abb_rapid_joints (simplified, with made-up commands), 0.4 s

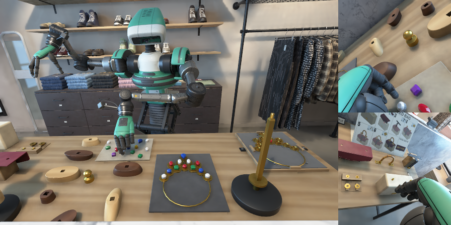R joints 94 83 -52 115 -105 98 -135, 449 -391 312, 0 0 -100, 94 -34 0, 96, tips 15 -12 123, 21 106 124, 4 106 125, -13 107 122, -28 104 102. L joints 69 27 -70 93 29 -90 78, 583 82 28, 0 0 -100, -93 -36 0, 13, tips 15 -27 124, 15 -66 125, 6 -44 74, -10 -40 66, -21 -39 60. Torso joints 246. Base. Camera 1066 451 421, -88 -29 -38, -31 95 -3
T_ROB_R: MoveAbsJ [93.9,82.8,-52.1,114.5,-104.5,97.6,-134.5], v10, fine, tool0;
T_ROB_R: g_MoveTo 96.0;
T_ROB_R: Set_thumb [14.9,-12.0,123.1];
T_ROB_R: Set_index [21.1,105.6,124.2];
T_ROB_R: Set_middle [3.9,106.3,125.3];
T_ROB_R: Set_ring [-12.6,106.7,121.6];
T_ROB_R: Set_little [-28.1,104.4,102.2];
T_ROB_L: MoveAbsJ [68.8,26.8,-69.6,92.5,28.7,-89.9,78.2], v10, fine, tool0;
T_ROB_L: g_MoveTo 12.8;
T_ROB_L: Set_thumb [14.8,-27.2,124.0];
T_ROB_L: Set_index [15.3,-66.4,125.4];
T_ROB_L: Set_middle [6.5,-43.6,73.8];
T_ROB_L: Set_ring [-10.2,-39.9,65.8];
T_ROB_L: Set_little [-21.5,-39.1,59.5];
Set_torso [246.0];
Set_base [0.0,0.0,0.0];

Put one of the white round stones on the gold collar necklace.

T_ROB_R: MoveAbsJ [93.9,82.7,-52.2,114.4,-104.6,97.6,-134.6], v10, fine, tool0;
T_ROB_L: MoveAbsJ [68.0,26.7,-69.9,91.9,28.0,-88.9,78.5], v30, fine, tool0;
T_ROB_L: g_MoveTo 12.6;
T_ROB_L: Set_thumb [14.6,-27.0,124.0];
T_ROB_L: Set_index [15.4,-65.6,125.7];
T_ROB_L: Set_middle [6.5,-43.7,73.9];
T_ROB_L: Set_ring [-10.3,-40.0,65.4];
T_ROB_L: Set_little [-20.8,-39.3,59.0];
Set_base [0.1,0.2,0.0];
